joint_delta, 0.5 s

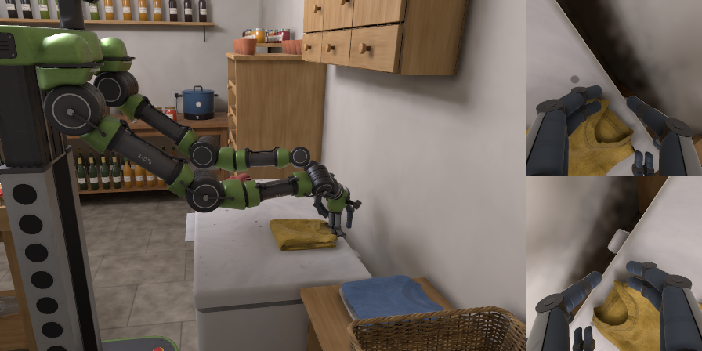R joints -6 45 51 30 -48 135, 835 -100 908, 28 6 -96, -75 -61 -26, 32, tips 0 -25 145, 12 24 146, -12 24 146. L joints -12 48 47 24 -43 141, 836 30 909, 28 -6 -96, 75 -60 26, 32, tips 0 25 145, 12 -24 146, -12 -24 146. Torso joints 597. Base. Camera 392 -1189 1484, 14 94 -32, 99 -15 1

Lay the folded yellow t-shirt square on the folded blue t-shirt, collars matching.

R542476615568317397499t500500500i500500500m500500500 L540459644583313377501t500500500i500500500m500499500 B500500500
